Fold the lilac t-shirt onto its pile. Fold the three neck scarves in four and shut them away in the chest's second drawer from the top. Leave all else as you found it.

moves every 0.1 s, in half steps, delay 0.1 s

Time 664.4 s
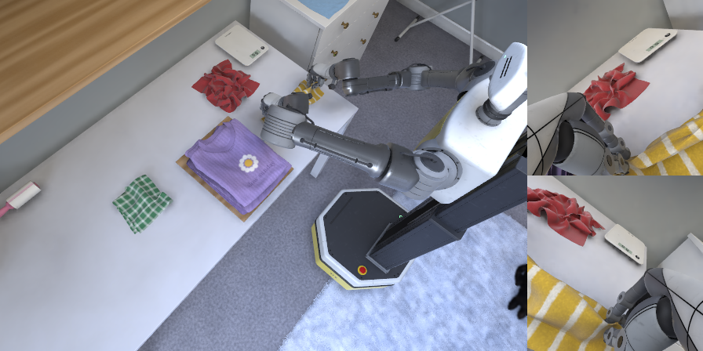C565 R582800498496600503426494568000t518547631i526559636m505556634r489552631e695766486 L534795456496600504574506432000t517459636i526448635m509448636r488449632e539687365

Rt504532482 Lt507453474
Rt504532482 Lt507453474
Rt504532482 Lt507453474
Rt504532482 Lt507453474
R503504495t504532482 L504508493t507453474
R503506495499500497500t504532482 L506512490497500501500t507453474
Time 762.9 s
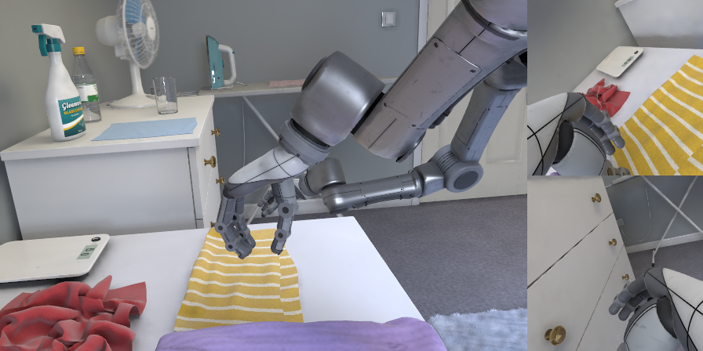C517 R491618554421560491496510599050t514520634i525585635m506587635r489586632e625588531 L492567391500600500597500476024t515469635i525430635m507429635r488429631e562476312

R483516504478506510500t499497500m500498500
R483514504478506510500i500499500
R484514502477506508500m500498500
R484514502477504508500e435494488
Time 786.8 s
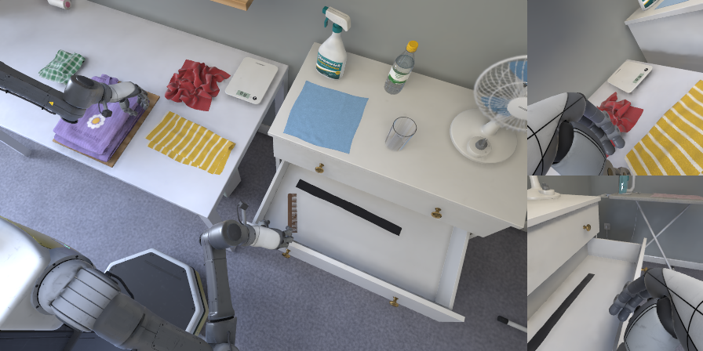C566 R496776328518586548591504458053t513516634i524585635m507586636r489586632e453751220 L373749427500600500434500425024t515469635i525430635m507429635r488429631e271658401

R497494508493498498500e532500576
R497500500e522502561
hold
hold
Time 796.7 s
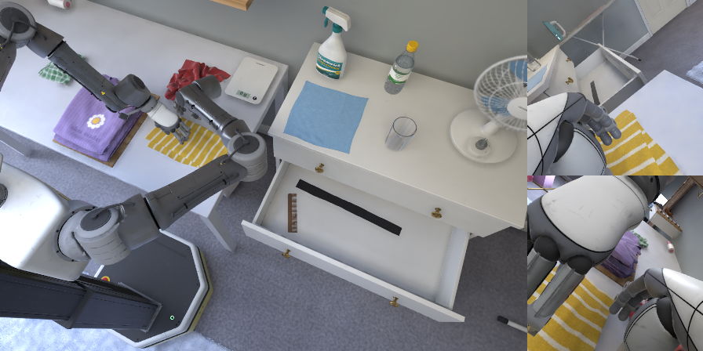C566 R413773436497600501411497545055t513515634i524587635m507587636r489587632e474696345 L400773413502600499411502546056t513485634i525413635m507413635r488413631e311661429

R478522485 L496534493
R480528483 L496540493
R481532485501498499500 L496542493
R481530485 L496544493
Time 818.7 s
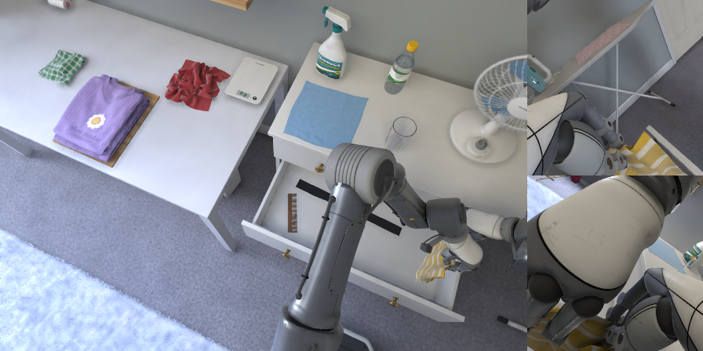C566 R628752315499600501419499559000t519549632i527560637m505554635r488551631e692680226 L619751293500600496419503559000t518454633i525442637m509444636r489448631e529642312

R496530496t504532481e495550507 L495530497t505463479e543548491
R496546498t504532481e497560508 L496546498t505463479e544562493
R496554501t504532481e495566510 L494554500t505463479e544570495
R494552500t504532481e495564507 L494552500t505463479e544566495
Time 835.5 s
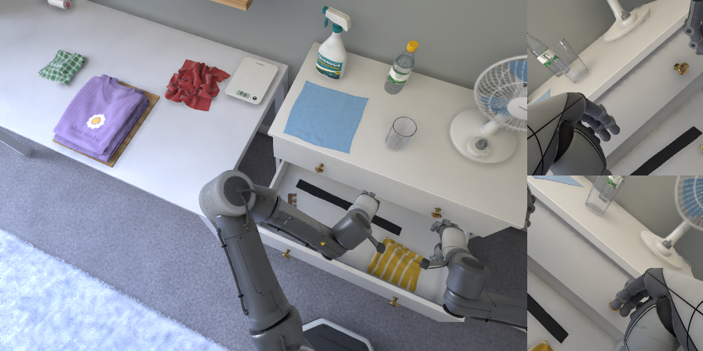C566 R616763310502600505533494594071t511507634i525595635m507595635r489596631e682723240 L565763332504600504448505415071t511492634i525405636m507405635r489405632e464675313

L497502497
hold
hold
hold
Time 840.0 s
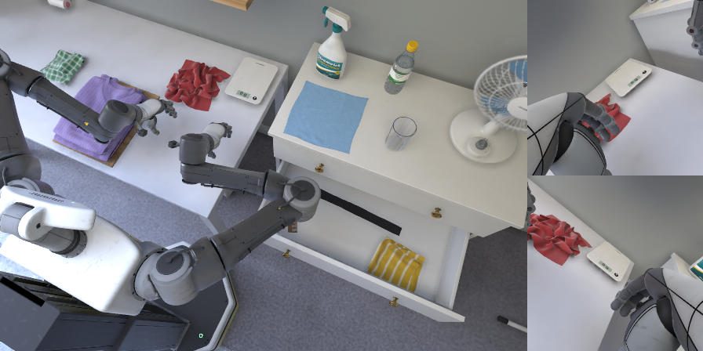C566 R440763399502600505535494594071t511507634i525595635m507595635r489596631e510723325 L390763422504600504446506416071t511493634i525405636m507405635r489405632e294674403

B503546499
B502542499
B502538500
B502533500
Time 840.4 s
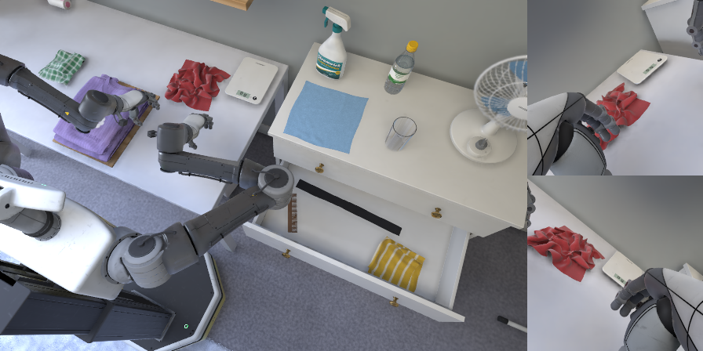C566 R424763408502600505535494593071t511507634i525595635m507595635r489596631e492723334 L374763431504600504446506416071t511492634i525405636m507405635r489405632e276674413

B501528499
B501523499
B501518500
B501513500
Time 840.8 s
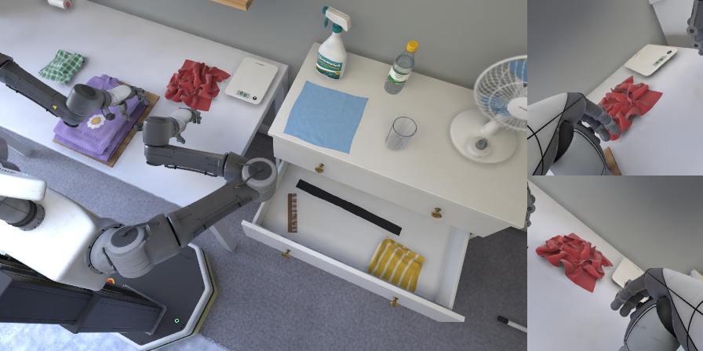C566 R413763413502600505535494593071t511507634i525595635m507595635r489596631e481723339 L363763437504600504446506416071t511492634i525405636m507405635r489405632e265674419

B500508500
B500504500
hold
hold
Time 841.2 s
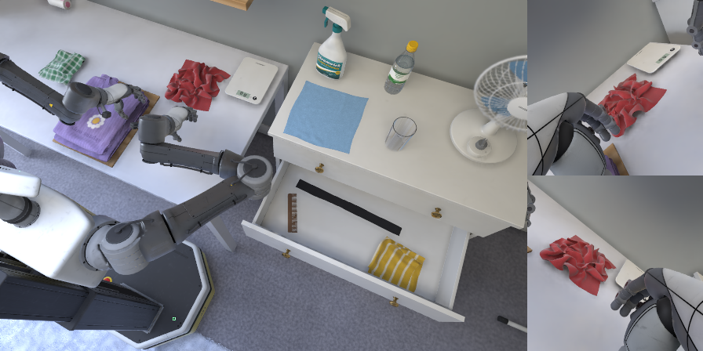C566 R411763415502600505535494593071t511507634i525595635m507595635r489596631e477723341 L361763438504600504446506416071t511493634i525405636m507405635r489405632e261674421

hold
hold
R502506509499502501500 L504502504500496500500
R504514523497504503500 L510504515500492500500
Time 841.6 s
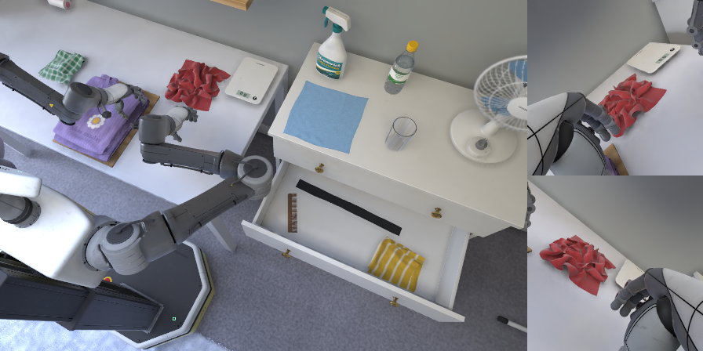C566 R411763415502600505535494593071t511507634i525595635m507595635r489596631e477723341 L361763438504600504446506416071t511493634i525405636m507405635r489405632e261674421

R503524540493506504500 L517510525499488501500
R501532552490508504500 L521516532499486501500
R500534557490508504500 L523516535499484501500
R501534555491508505500 L523516535499484501500e572514524
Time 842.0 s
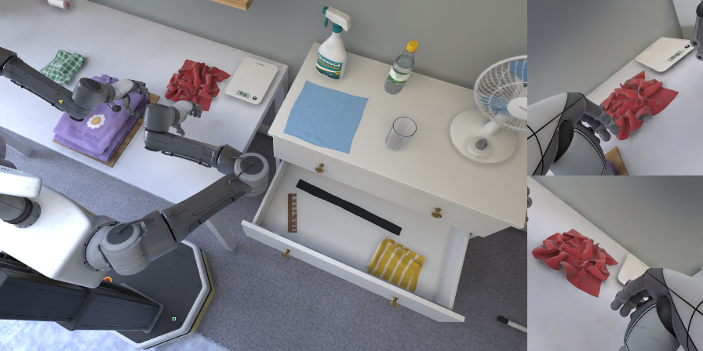C566 R412768425499600499540501592071t511507634i525595635m507595635r489596631e474724345 L365765445503600503455504411071t511492634i525405636m507405635r489405632e266675423

R504532555491508505500 L523514535499484501500
R504532555491506505500 L521512535499484501500
R501532555491506505500e452510545 L521514535500484503500
R502532557491508505500 L522516537500484503500
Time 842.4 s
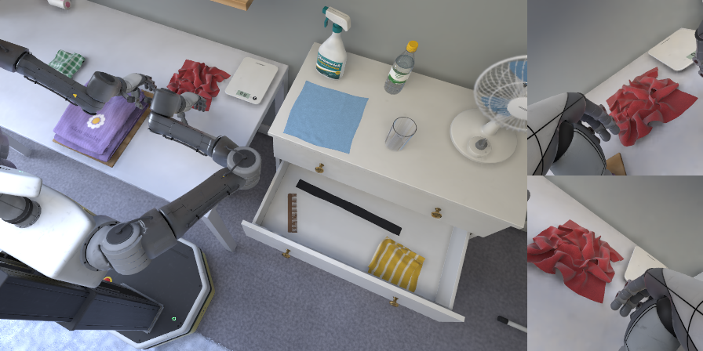C566 R413776438495599491545511589071t511507634i525595635m507595635r489596631e468727351 L370768454502600501466502406071t511493634i525405636m507405635r489405632e275675426

R502532557491508505500 L523514535499484501500
R501532552493508504500 L522514534499484501500
R498526540494506502500 L515510526500486503500
R494518527496504504500 L512508516501490501500e563526511
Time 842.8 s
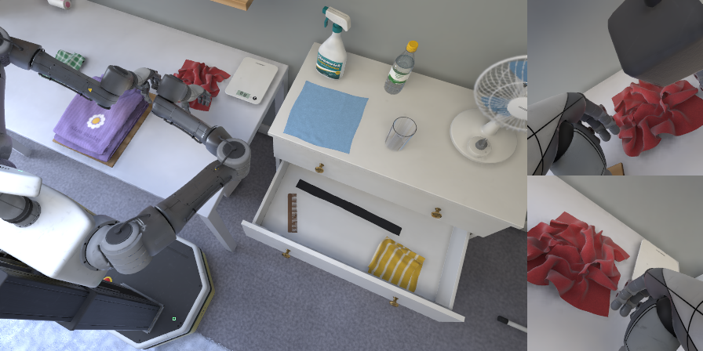C566 R414783451490598483549519585071t511507634i525595635m507595635r489596631e460727359 L375771463501600500478500403071t511492634i525405636m507405635r489405632e284677428

R494508511 L505504506
R496502498500500500500
hold
L499502496499500501500
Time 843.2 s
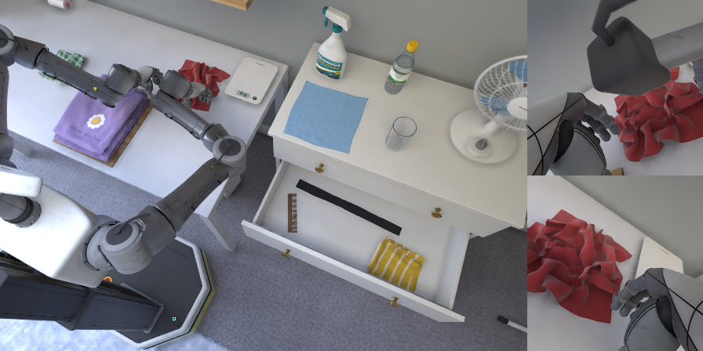C566 R414784454489598482551521584071t511507634i525595635m507595635r489596631e457728361 L377771465501600501481501402071t511493634i525405636m507405635r489405632e287677428

hold
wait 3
L499502496
R491498492 L500502494
hold
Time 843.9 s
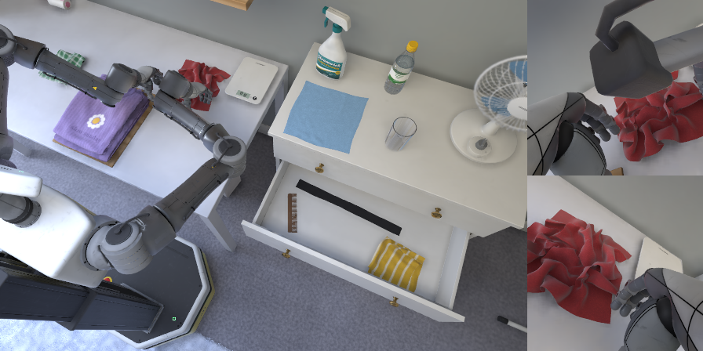C566 R414784454489598482551521584071t511507634i525595635m507595635r489596631e457728361 L377771465501600500481500402071t511493634i525405636m507405635r489405632e287677428

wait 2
R489500491
Re468502521 L497504497e539528511
R488500492e465498521 Le542524514
R485500492e462498520 Le543522515
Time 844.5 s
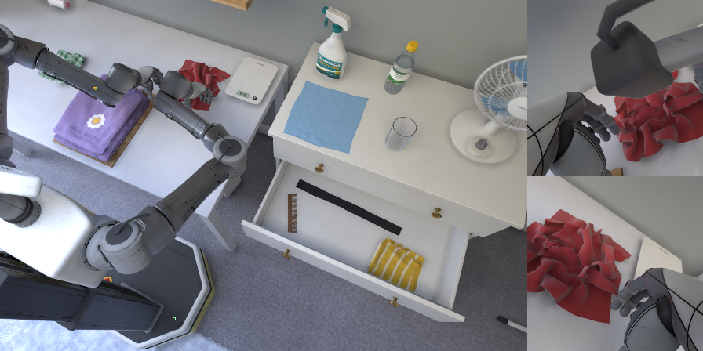C566 R415784454489598482551521583071t511507634i525595635m507595635r489596631e457727361 L377771465501600500480500402071t511493634i525405636m507405635r489405632e288677428

Re461496519 Le543520515
R486500491500496500500e462494518 Le545518514
R484498491e461492519 Le545518514
Re459492520 Le543520512
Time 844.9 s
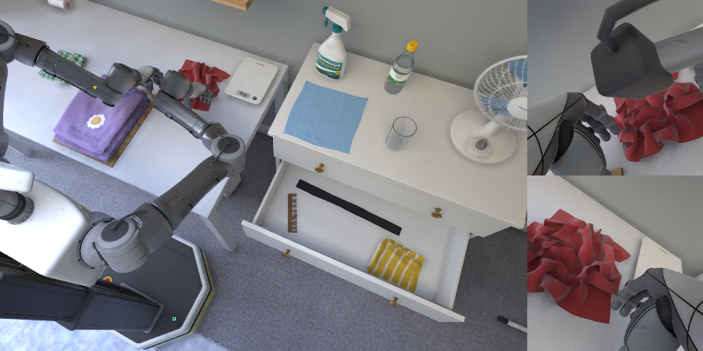C566 R415784454489598482551521583071t511507634i525595635m507595635r489596631e456724361 L377771465501600500481500402071t511493634i525405636m507405635r489405632e289674429

R484498491e458492519 Le543520512
R482498489e459494517 Le542520511
R481498488500494503500e461496519 L498504494e542520508
R482498489e462500520 Le541522507
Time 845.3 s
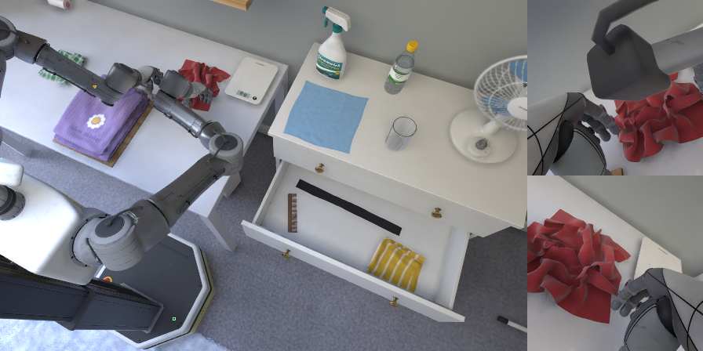C566 R414784454489598482551521583071t511507634i525595635m507595635r489596631e455720360 L377771465501600500481500402071t511493634i525405636m507405635r489405632e290672431

Re462504520
hold
hold
hold
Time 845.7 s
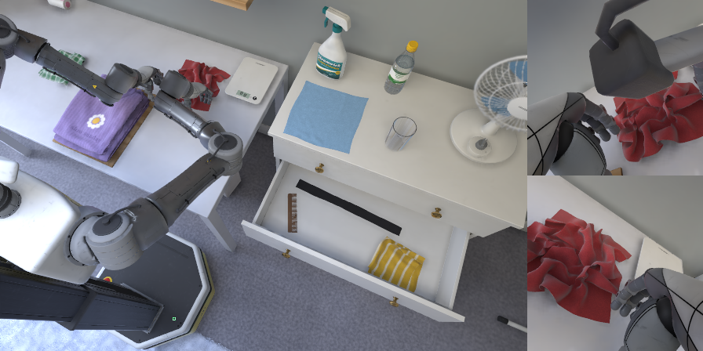C566 R415784454489598482551521584071t511507634i525595635m507595635r489596631e455719359 L377771465501600500481500402071t511493634i525405636m507405635r489405632e291671431

R481498490500490500500 L497506503
R482498492499482501500 L495512512501504501500
R483500493500476503500 L493518519500506503500
R485502492500470503500 L493522525500506503500
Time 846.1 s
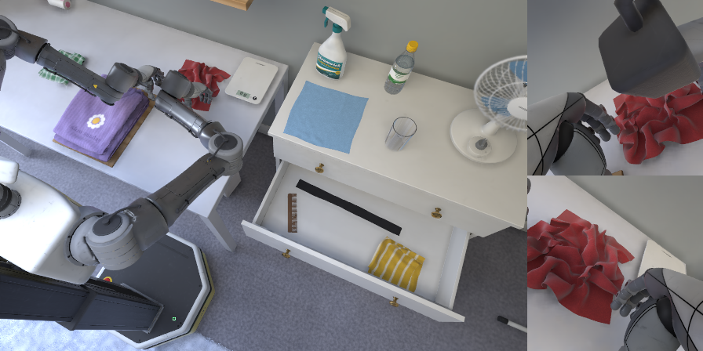C566 R415784454490598481545521587071t511507634i525595635m507595635r489596631e455719359 L377772467500600500479500402071t511493634i525405636m507405635r489405632e290672431

R486504491499468501500 L494524529501508501500
R485502492499468501500 L494526529501508501500
R482502492497466503500 L496528525
R482502492497466503500 L497532521500502500500
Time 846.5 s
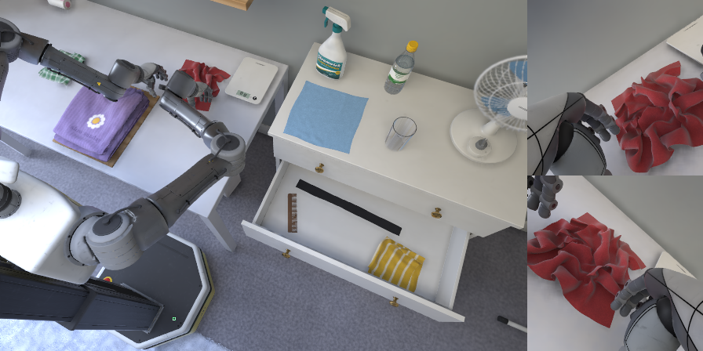C566 R417786455495597478526522594071t511507634i525595635m507595635r489596631e457718358 L376777474499600500473500404071t511493634i525405636m507405635r489405632e290676432

R481502490500466503500 L498536518
R477502489500466503500 L499536517e559554503
R474506489497466503500 L501538516500500503500
R472508490497466503500 L501536513
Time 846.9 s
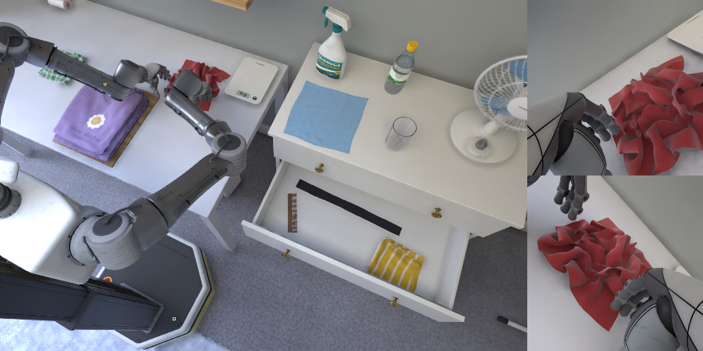C566 R418787456499597476506524597071t511507634i525595635m507595635r489596631e458717358 L377784480500600500473500404071t511493634i525405636m507405635r489405632e291681432

R465510488498464504500 L500540506
R460512488500464503500 L496542501
R455518486500468503500 L496544496
R454520485500472503500 L496544490
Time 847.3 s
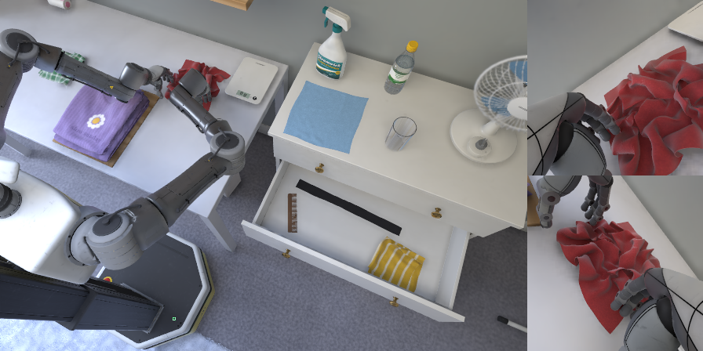C566 R419792457504597475487525596071t511507634i525595635m507595635r489596631e457717359 L377792483499600500473500404071t511493634i525405636m507405635r489405632e294688432

R454518482 L496538487e557556495
R453512480500486503500 L495530488
R453504480 L496518487
hold
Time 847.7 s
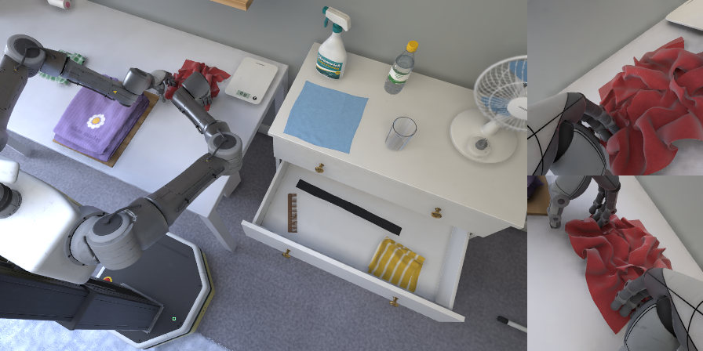C566 R419797457505597474481526595071t511507634i525594635m507595635r489596631e455720360 L377798483499600501473500404071t511493634i525405636m507405635r489405632e296693432

hold
L496508487497502503500
hold
hold
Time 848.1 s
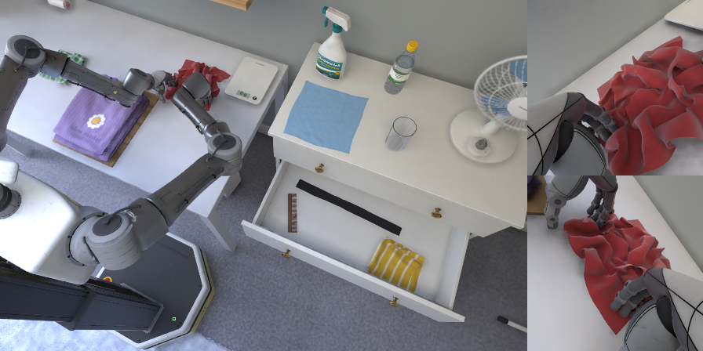C566 R420797458505597475482526595071t511507634i525594635m507594635r489596631e454720360 L377798482499600500472500404071t511493634i525405636m507405635r489405632e296693432

Ri500502501 L496506490499500501500
Rm500501501
L496504490
L498496491
L499496493
Ri500503499 L498502491
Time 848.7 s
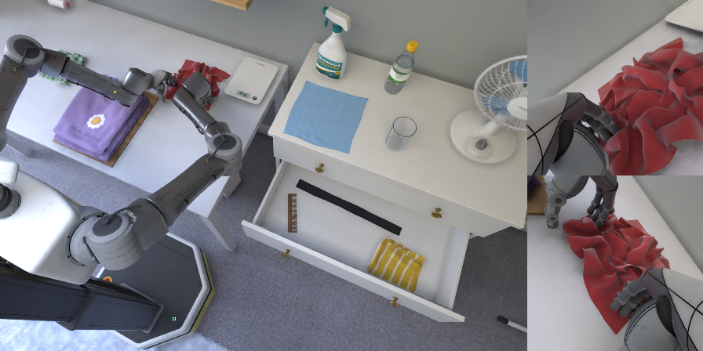C566 R420797458505597475482525595071t511507634i525594636m507595636r489596631e455720359 L378797483500600500473500404071t511493634i525405636m507405635r489405632e296693432

Rm500500499
Ri500503499 L495506488
Rm499501500
Ri500503500 Lt500498500i500502500m500503500r500503500
L496508490t501496500i500504500m500505500r500504500
L498508491m500505500r500504500
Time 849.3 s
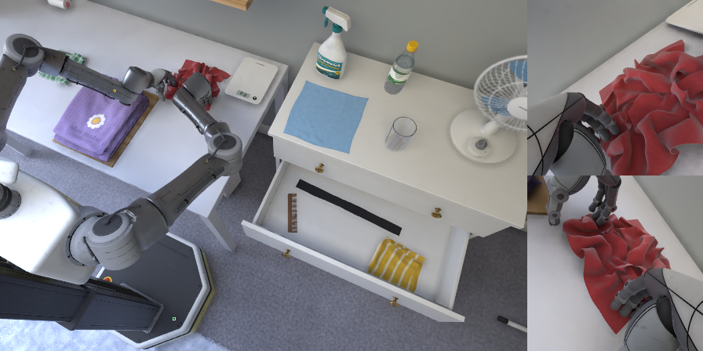C566 R420797458505597475482525595072t511507634i525595635m506595635r489596631e455720359 L378797483500600500473500404070t512492634i525405636m507406635r489405632e296692432

L498508491t501497500i500504500m500505500r500505500
L498506491t501497500i500504500m500505500r500505500
Lt501496500i500504500m500505500r500505500
Rm500500501 L499508490i500505500m500505500r500505500
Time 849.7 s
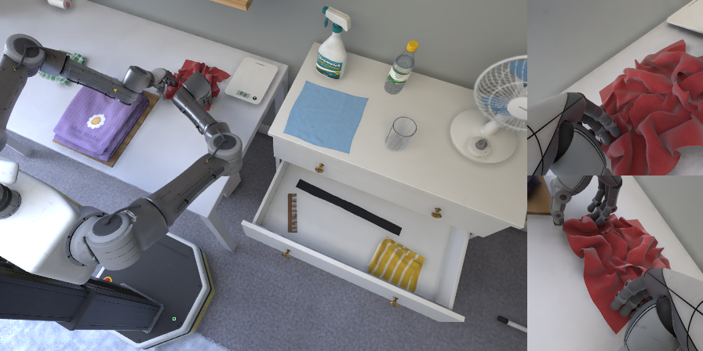C566 R420797458505597475482525595072t511507634i525595635m506595635r489596631e455720359 L378797484500600500473500404060t512488634i525411636m507413635r489412632e296692432

Lt501496500i500505500m500505500r500505500
Ri500503501 L498508489497502503500t501496500i500505500m500505500r500506500
L496508490t501496500i500506500m500505500r500506500
L496508490t501496500i500506500m500505500r500506499
